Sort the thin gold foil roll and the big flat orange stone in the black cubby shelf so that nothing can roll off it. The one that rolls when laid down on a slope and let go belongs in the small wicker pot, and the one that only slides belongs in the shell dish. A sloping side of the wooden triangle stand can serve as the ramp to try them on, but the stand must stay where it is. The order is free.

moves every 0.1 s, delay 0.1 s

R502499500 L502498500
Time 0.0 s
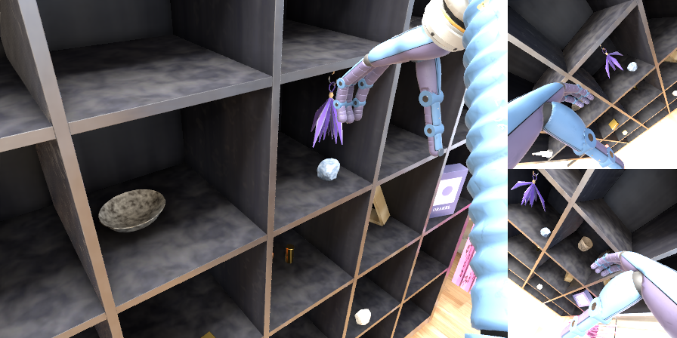C531 R652556448500600500442500581116t515473639i523611642m506611642r489611637e774562444 L548559373500600500558500419116t515527639i523389642m506389642r490388637e551584259

R497505500t500503501i500496500m500496500r500496500
R491515500501500501500t500506502i500493500m500493500r500493500
R483527499502500501500t500509502i500490500m500490500r500490500
R477535498503500501500t500510501i500490500m500490500r500490500
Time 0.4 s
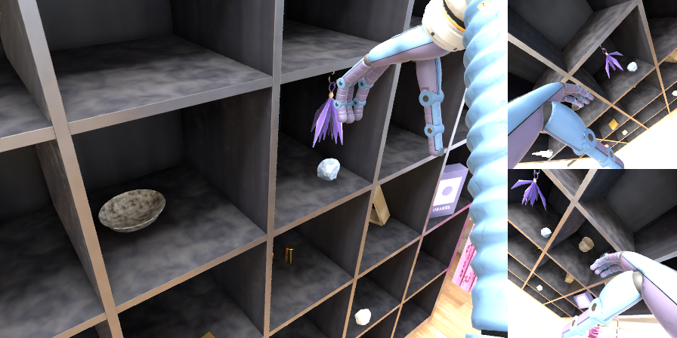C531 R647562448499600501442499581109t515479641i523603642m506604642r489604637e772564446 L548559373500600500558500419116t515527639i523389642m506389642r490388637e551584259

R473541496503500501500t500509503i500490500m500489500r500489500e485508508 L502498499
R473543495503500501500t500509501i500490500m500489500r500490500e484508508
R474542494503500501500t500511500i500489500m500489500r500489500e482508508
R474543493503500502500t500512500i500489500m500490500r500490500e481509509
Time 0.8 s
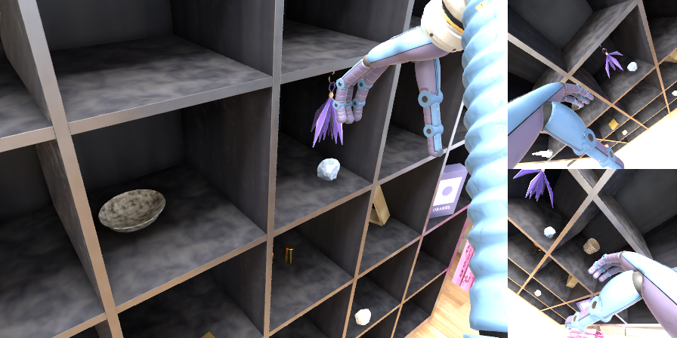C531 R635581447499600506442494581082t515493643i523590642m506589642r490590637e766567449 L548559373500600500558500419116t515527639i523389642m506389642r490388637e551584259

R474543493503500502500t499504503i500499500m500501500r500497500e479509508
R474543494503499501500t500512503i499494499m500498499r500498500e477510508
R474543493503499501500t500494497i500498500m500497500r500498500e476510507
R474544492503500502500t500497496
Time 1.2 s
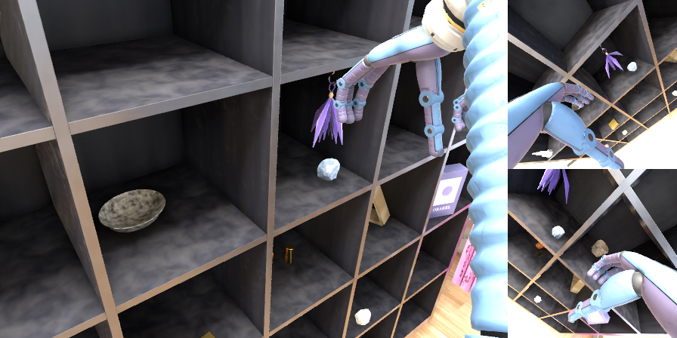C531 R623600444497599511441490580069t515500645i522582642m506585642r490585637e757570452 L548559373500600500558500419116t515527639i523389642m506389642r490388637e551584259

R475543493503500502500t500498498
R475543493503500502500t500499500i500498500m500499500
R474543494503500502500t500514503i499490499m500495499
R474543494504499501500t500498499i501500500m500499500e468510503
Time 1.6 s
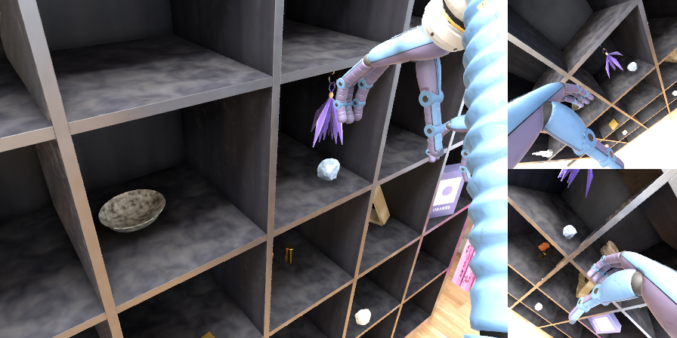C531 R611620441495599515441485580067t515498643i523579642m506581642r490584637e746575454 L548559372500600500558500419116t515527639i523389642m506389642r490388637e551584259

R474543495504499501500t500498498i500503500m500501500e467510501
R473543495503500502500t500497498
R473543496503500502500t500503500i500502500
R473542498503500502500
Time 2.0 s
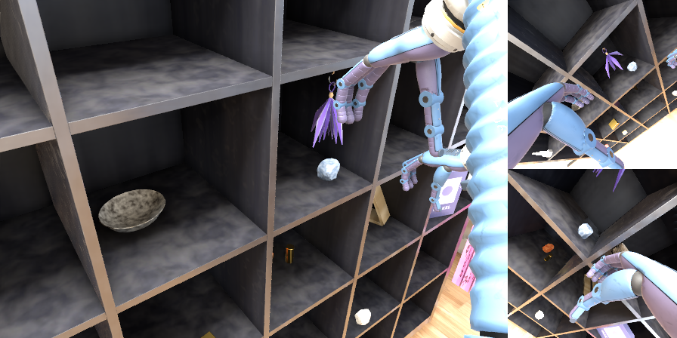C531 R598639440493598520441480578067t515500643i523582642m506582642r490584637e733580455 L548559372500600500558500419116t515527639i523389642m506389642r490388637e551584259

R472542500503500502500
R471542502503500502500t500499500
R471541505503501502500e463520498
R471540507503501503500
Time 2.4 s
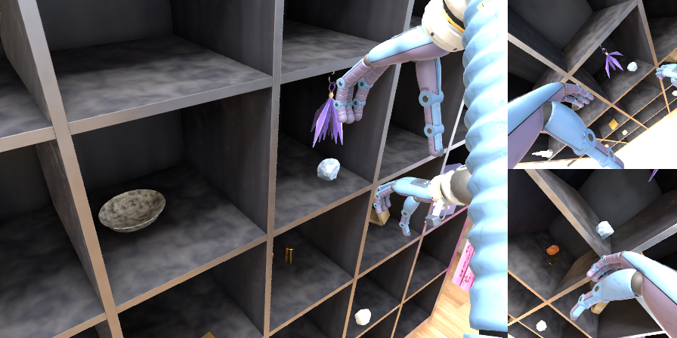C531 R587656440492597524442476578067t515501643i523582642m506582642r490584637e722586455 L548559373500600500558500419116t515527639i523389642m506389642r490388637e551584259

R470538509503500503500
R469538512503500502500
R468535516503501502500
R468533518503501502500
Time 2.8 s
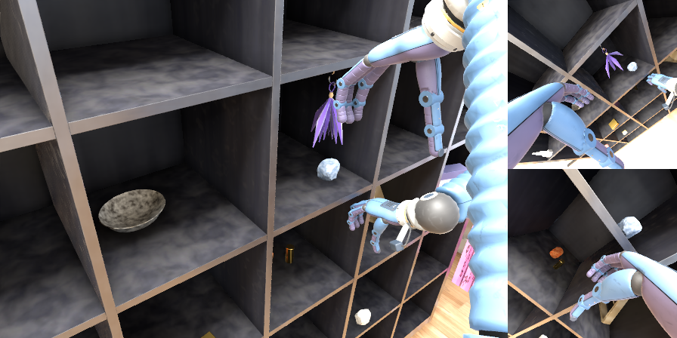C531 R571675446489595528444471577067t515500643i523582642m506582642r490584637e704598454 L548559373500600500558500419116t515527639i523389642m506389642r490388637e551584259

R468532521503501503500
R467530523503501503500
R467527527503501502500
R467524529502501502500
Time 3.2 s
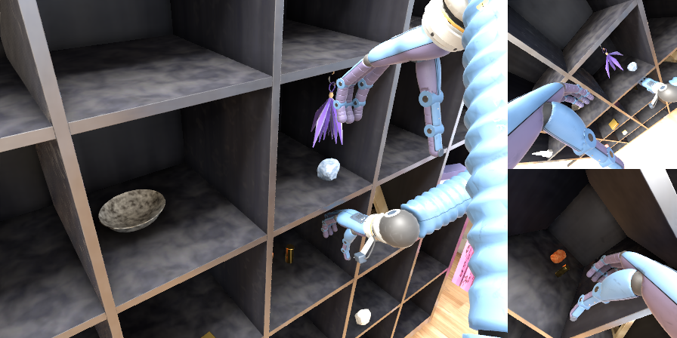C531 R556689456487594532445467577067t515500643i523582642m506582642r490584637e692610451 L548559373500600500558500419116t515527639i523389642m506389642r490388637e551584259

R467522531502501503500
R467520533502501503500
R470516531502501502500
R475511527e478537492
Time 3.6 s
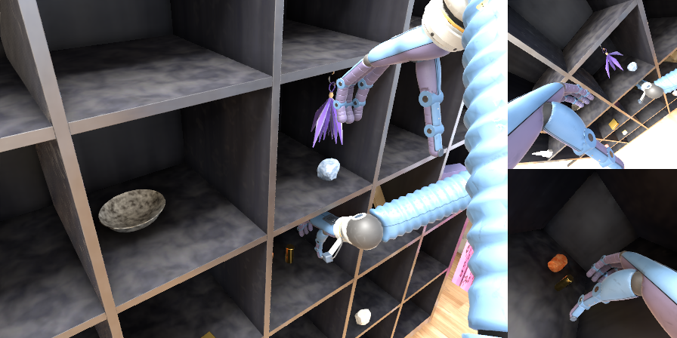C531 R541699470486593534448464577067t515500643i523582642m506582642r490584637e681622447 L548559373500600500558500419116t515527639i523389642m506389642r490388637e551584259

R482507521501500502500e485541498
R489505516e489538500
R494501510e493527499
R499499504501501501500
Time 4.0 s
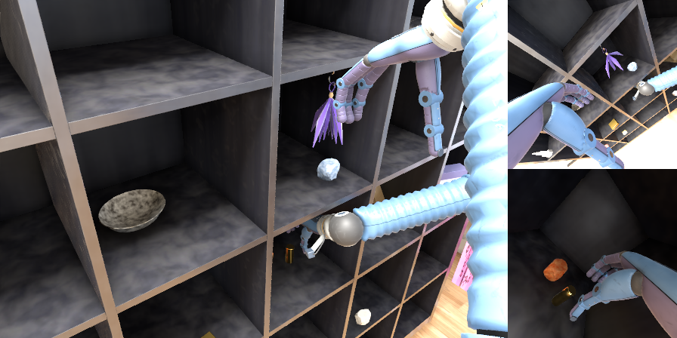C531 R535702477485593534448463577067t515500643i523582642m506582642r490584637e678635448 L548559373500600500558500419116t515527639i523389642m506389642r490388637e551584259

R501498501
hold
hold
hold
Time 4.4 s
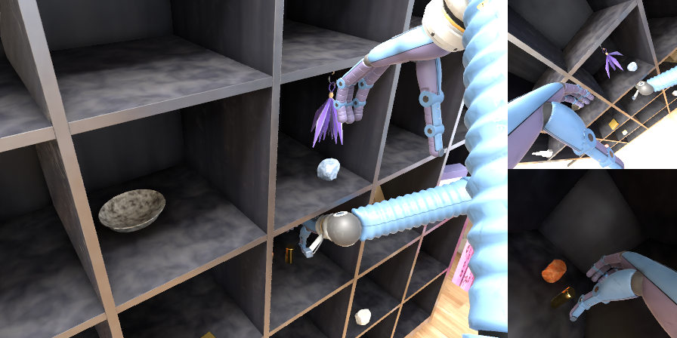C531 R534702477485592535449462577067t515500643i523582642m506582642r490584637e678635447 L548559373500600500558500419116t515527639i523389642m506389642r490388637e551584259

hold
R503496500
hold
hold
hold
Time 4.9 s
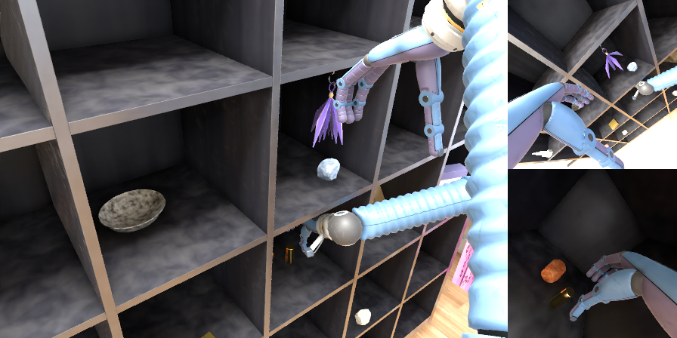C531 R535701477485592535449462577067t515500643i523582642m506582642r490584637e678635448 L548559373500600500558500419116t515527639i523389642m506389642r490388637e551584259

R498505501t500501500i500499500m500499500r500499500e494519497
R495513503500501501500t500504500i500496500m500496500r500495500e490533496
R495522505500502502500t500507501i500495500m500495500r500492500e491540496
R495523505500503502500t500505501i500495500m500495500r500495500e490540493
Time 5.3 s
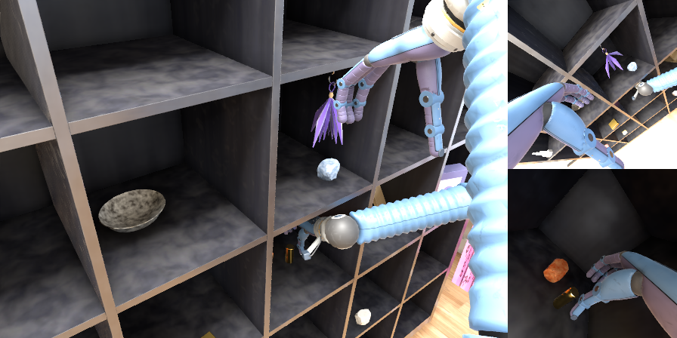C531 R533705478485592535450462578062t515503643i523580642m506580642r490580637e677641448 L548559372500600500558500419116t515527639i523389642m506389642r490388637e551584259

R496521503t500505500i500495500m500495500r500495500e490538492
R497515502500501501500t500504500i500495500m500495500e492532492
R500512501500501501500t500504501i500498500m500499500r500497500e494523493
R501508501t500514501i499492498m500496499e494514494
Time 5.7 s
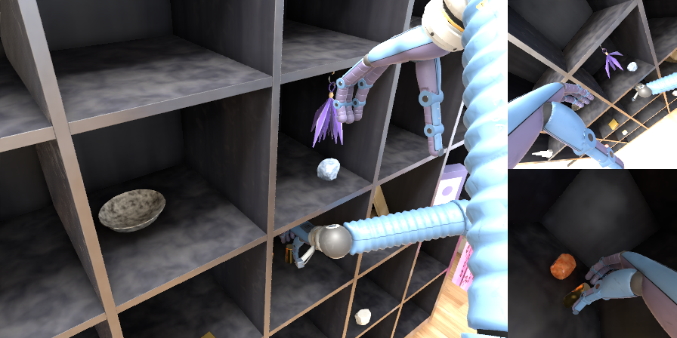C531 R531715480484592535453462579048t515510644i523573642m506573642r490574638e675656446 L548559372500600500558500419116t515527639i523389642m506389642r490388637e551584259

R501503500t499500500i500499500m500499500
Rt500497499
hold
hold
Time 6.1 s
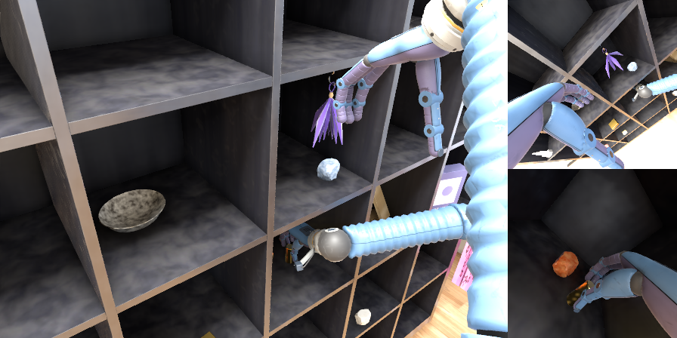C531 R531716480484592535453461579045t515512644i523572642m506572642r490573637e675657446 L548559373500600500558500419116t515527639i523389642m506389642r490388637e551584259

Rt500502500i500499500m500499500r500498500
Rt500505500i500495500m500496500r500495500
Rt500505500r500495500
Rt500505500i500495500m500496500r500495500
Rt500505500i500495500m500496500r500495500
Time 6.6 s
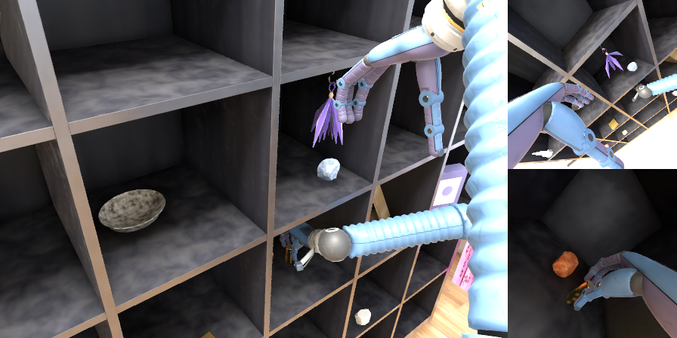C531 R531716480484592535453461579036t515517644i523568642m506568642r490568637e675657446 L548559373500600500558500419116t515527639i523389642m506389642r490388637e551584259

Rt500505500i500495500m500496500r500495500
Rt500505500i500495500m500496500r500495500
R501498500t499500500i500501500m500496500r500495500
Rt500501500i500499499m501500500
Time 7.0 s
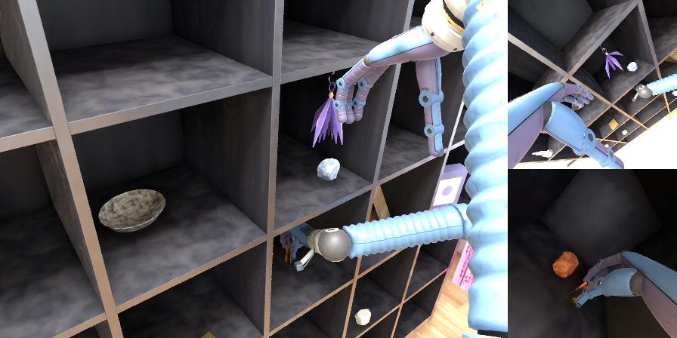C531 R531716480484592535453461579027t515522644i523564643m506564642r490562637e675657446 L548559372500600500558500419116t515527639i523389642m506389642r490388637e551584259

Rt500505501i499496499
Rt500507500m500500499
Rm499498499
Rt501505500
